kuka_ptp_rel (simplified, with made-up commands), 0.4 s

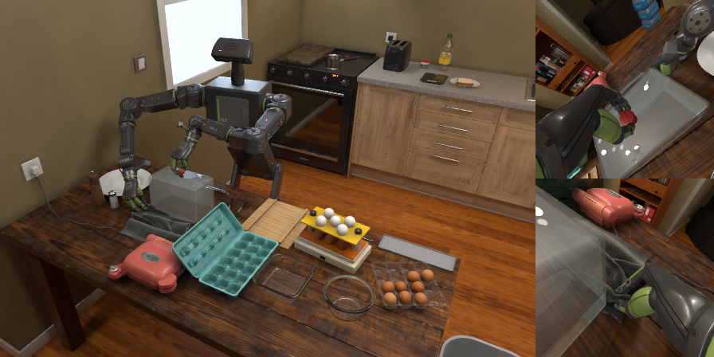R joints 73 65 -108 91 101 -16 8, 489 -293 791, -8 37 -93, 98 20 0, 3, tips 18 31 125, 27 49 125, 4 49 124, -11 43 56, -22 42 51. L joints 85 1 -90 108 46 -90 86, 391 -133 965, 4 0 -100, -94 34 -3, 24, tips 17 -28 123, 24 -67 126, 6 -67 125, -10 -43 56, -22 -42 51. Torso joints 422. Base. Camera 1807 751 1910, -81 -27 -52, -32 95 1

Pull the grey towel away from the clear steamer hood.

R: PTP_REL {A1 -0.12, A2 -0.59, A3 0.27, A4 -0.65, A5 0.28, A6 -0.16, A7 -0.16}
R: GRIP(0.0)
L: GRIP(9.2)
L: SET_thumb({thumb_x -1.6, thumb_y 0.5, thumb_z 0.0})
